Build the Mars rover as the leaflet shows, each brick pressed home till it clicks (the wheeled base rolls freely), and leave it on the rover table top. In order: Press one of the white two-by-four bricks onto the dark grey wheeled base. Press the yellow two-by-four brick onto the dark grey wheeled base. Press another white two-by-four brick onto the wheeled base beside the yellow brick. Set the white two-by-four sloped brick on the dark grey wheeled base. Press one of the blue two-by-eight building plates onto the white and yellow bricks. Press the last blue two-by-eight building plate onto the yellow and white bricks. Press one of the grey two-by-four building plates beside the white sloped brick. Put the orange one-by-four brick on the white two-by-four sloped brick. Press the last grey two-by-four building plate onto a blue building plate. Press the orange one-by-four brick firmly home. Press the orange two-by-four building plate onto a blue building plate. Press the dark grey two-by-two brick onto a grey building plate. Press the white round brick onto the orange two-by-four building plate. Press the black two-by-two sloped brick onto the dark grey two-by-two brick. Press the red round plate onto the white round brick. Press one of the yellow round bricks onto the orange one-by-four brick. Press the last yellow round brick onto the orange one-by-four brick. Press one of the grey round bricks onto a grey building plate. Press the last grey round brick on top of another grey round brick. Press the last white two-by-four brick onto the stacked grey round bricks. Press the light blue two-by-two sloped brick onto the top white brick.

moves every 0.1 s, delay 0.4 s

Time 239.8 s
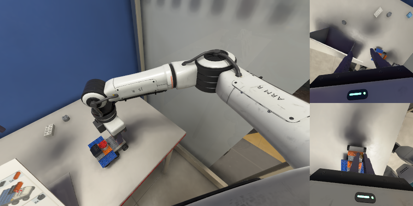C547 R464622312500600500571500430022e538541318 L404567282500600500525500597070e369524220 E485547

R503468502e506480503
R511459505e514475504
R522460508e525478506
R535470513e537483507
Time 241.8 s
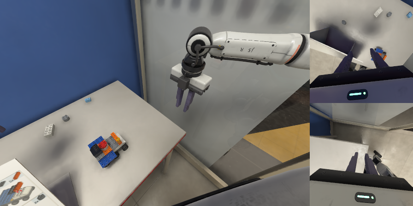C547 R533599339499600500571500430027e603530310 L404567282500600500525500597070e369524220 E485547

hold
B500500496
R500500500 B500500484
B500500466
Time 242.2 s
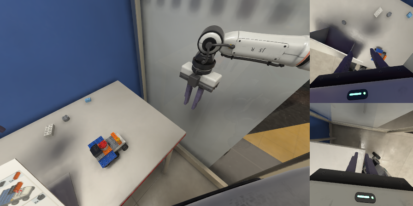C547 R541599342500600500571500430027e607531307 L404567282500600500525500597070e369524220 E485547

R502500500 L501500501 B500500450
R502500500500501501500 B500500442
B500500441
L500500500 B500500448
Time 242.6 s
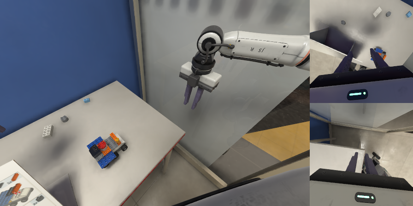C547 R541599342500600500571500430027e607530307 L404567282500600500525500597070e370524220 E485547

B500500461
B500500479
R499500500 L499500499
R498500500
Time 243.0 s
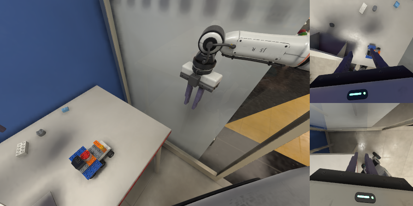C547 R541599342499600500571500429027e608531307 L404567282500600500525500597070e369524220 E485547

L499500499
hold
hold
hold
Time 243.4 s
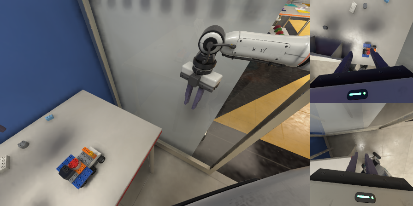C547 R541599342499600500571501429027e608531307 L404567282500600500525500597070e369524220 E485547

L498500500500500500468
L486500499500497500500
L472500498500494500500
L460500497500492501500
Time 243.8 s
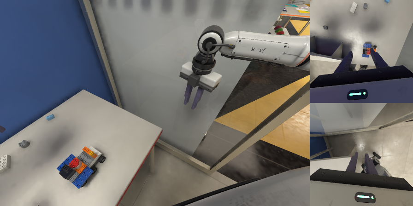C547 R540599342499600500571500429027e607531307 L404566282500600500525500597070e369524220 E485547

L451500496500491502500
L447500495500490502500
L446500494500490502500
L445500493500490502500
